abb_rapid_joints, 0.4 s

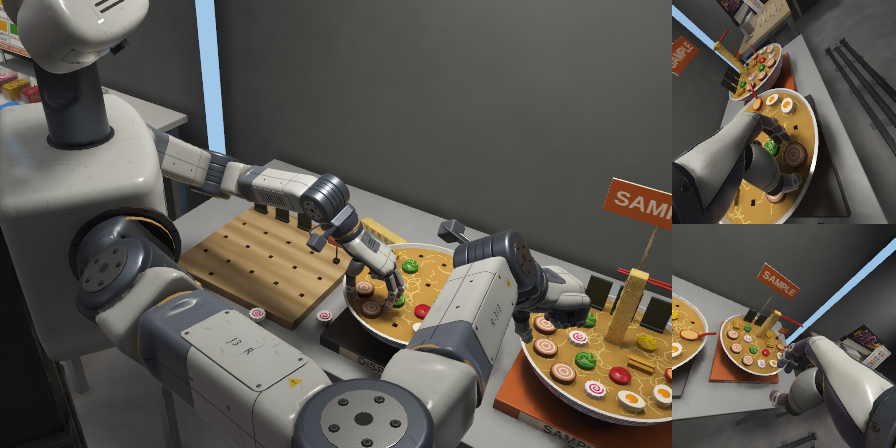R joints 122 72 -124 114 62 -46 50, 580 -329 311, 21 2 -98, 97 9 21, 35, tips 15 22 125, 24 71 125, 7 71 125, -10 40 66, -22 39 60. L joints 45 28 -62 110 38 -71 26, 500 4 121, 0 0 -100, -74 67 0, 53, tips 15 -12 125, 24 -79 126, 6 -80 125, -10 -40 65, -21 -39 59. Torso joints 779. Base. Camera 44 -757 888, 36 74 -56, 91 -42 3
T_ROB_R: MoveAbsJ [122.4,71.7,-123.5,114.2,61.8,-45.9,50.5], vmax, fine, tool0;
T_ROB_R: g_MoveTo 34.8;
T_ROB_R: Set_thumb [15.0,21.5,124.5];
T_ROB_R: Set_index [24.3,71.5,125.3];
T_ROB_R: Set_middle [6.9,71.1,124.8];
T_ROB_R: Set_ring [-10.1,40.3,65.8];
T_ROB_R: Set_little [-21.5,39.4,59.6];
T_ROB_L: MoveAbsJ [45.3,27.8,-61.8,110.0,38.1,-71.1,25.9], vmax, fine, tool0;
T_ROB_L: g_MoveTo 53.1;
T_ROB_L: Set_thumb [15.3,-11.8,124.5];
T_ROB_L: Set_index [23.6,-79.5,125.5];
T_ROB_L: Set_middle [6.3,-80.2,125.2];
T_ROB_L: Set_ring [-9.9,-40.0,65.3];
T_ROB_L: Set_little [-21.5,-38.9,59.2];
Set_torso [778.5];
Set_base [0.0,0.0,0.0];

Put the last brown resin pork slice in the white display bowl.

T_ROB_R: g_MoveTo 34.9;
T_ROB_R: Set_thumb [15.1,21.3,124.6];
T_ROB_R: Set_index [24.3,70.9,125.3];
T_ROB_R: Set_middle [6.9,70.6,124.9];
T_ROB_R: Set_ring [-10.1,40.2,65.5];
T_ROB_R: Set_little [-21.1,39.5,59.1];
T_ROB_L: MoveAbsJ [44.1,37.6,-56.0,112.7,41.8,-70.5,26.5], vmax, fine, tool0;
T_ROB_L: g_MoveTo 51.0;
T_ROB_L: Set_thumb [15.3,-13.9,124.5];
T_ROB_L: Set_index [23.6,-79.3,125.5];
T_ROB_L: Set_middle [5.6,-80.5,125.2];
T_ROB_L: Set_ring [-9.9,-40.1,65.4];
T_ROB_L: Set_little [-21.3,-38.9,59.3];
